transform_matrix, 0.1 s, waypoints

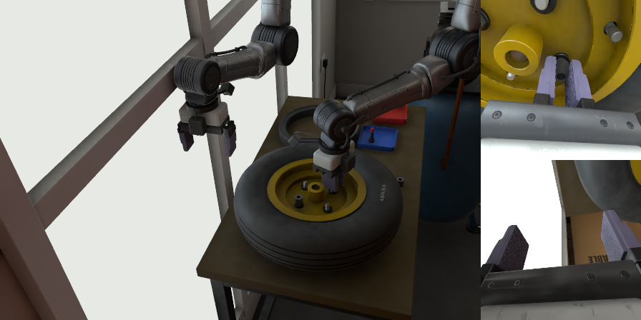R 420 -315 252, 0 0 -100, 0 100 0, 94. L 323 -50 115, 0 0 -100, -92 40 0, 16. Camera 1198 94 837, -74 -32 -59, -33 94 -10
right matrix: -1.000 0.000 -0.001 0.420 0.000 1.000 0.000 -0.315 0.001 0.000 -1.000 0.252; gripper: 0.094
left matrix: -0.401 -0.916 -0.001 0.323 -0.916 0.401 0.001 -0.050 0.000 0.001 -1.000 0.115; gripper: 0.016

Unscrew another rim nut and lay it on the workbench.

right matrix: -1.000 0.000 0.000 0.420 0.000 1.000 0.000 -0.315 0.000 0.000 -1.000 0.252
left matrix: 0.128 -0.992 -0.001 0.322 -0.992 -0.128 0.000 -0.050 0.000 0.001 -1.000 0.114; gripper: 0.000
